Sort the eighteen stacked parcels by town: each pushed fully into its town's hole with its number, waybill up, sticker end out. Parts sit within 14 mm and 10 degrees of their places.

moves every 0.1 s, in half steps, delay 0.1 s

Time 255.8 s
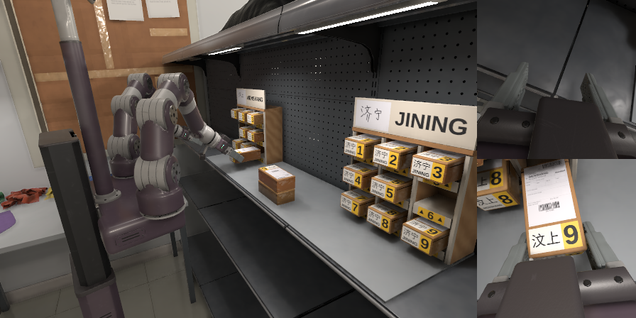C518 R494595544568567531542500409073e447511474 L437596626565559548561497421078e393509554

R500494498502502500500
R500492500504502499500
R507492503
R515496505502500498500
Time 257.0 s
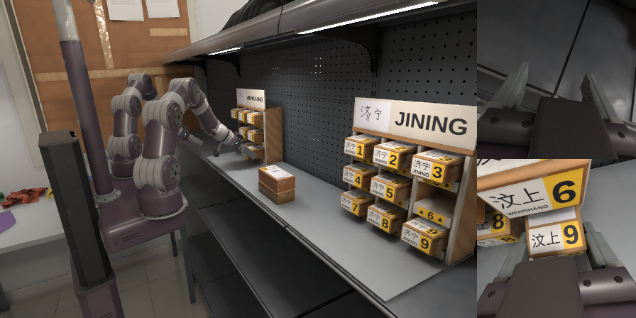C518 R512594552569566531541501409073e456517480 L437596626565559548561497421078e393509554

R526500510
R517500505
hold
hold
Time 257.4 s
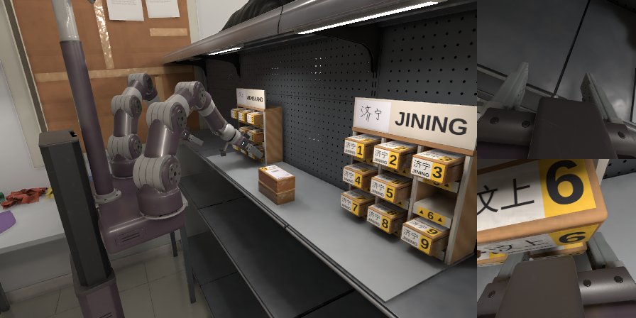C518 R517595555569566531541501409073e459519481 L437596626565559548561497421078e393509554

hold
hold
R499498496500500500510
R499498496500500500505
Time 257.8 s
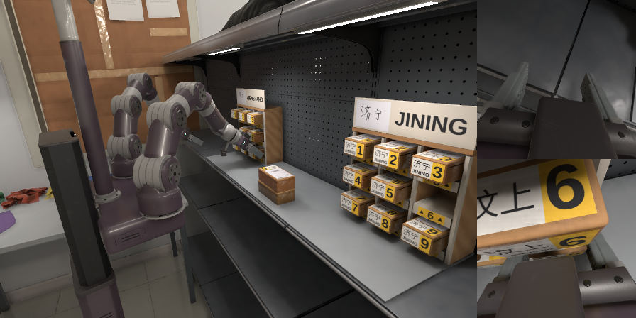C518 R517595555569566531541501409081e459519481 L437596626565559548561497421078e393509554

hold
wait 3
R500498498
Re499510496 Le501502504
Re499518492 Le501500504
